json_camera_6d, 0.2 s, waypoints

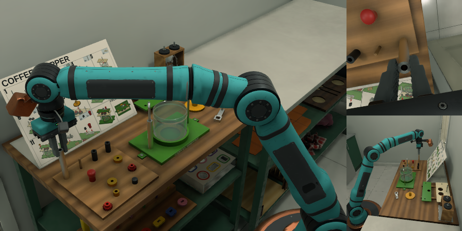R -328 100 1118, 0 82 57, -67 42 -61, 17. Base. Camera 847, 0 -82 -58
{"arm": {"position": [-0.328, 0.100, 1.118], "rotation": [0.739, 0.386, -0.552, -0.674, 0.424, -0.605], "gripper": 0.017}, "base": [0.000, 0.000, 0.000]}

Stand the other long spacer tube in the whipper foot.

{"arm": {"position": [-0.328, 0.093, 1.113], "rotation": [0.733, 0.395, -0.554, -0.680, 0.421, -0.600], "gripper": 0.009}, "base": [0.000, 0.000, 0.000]}
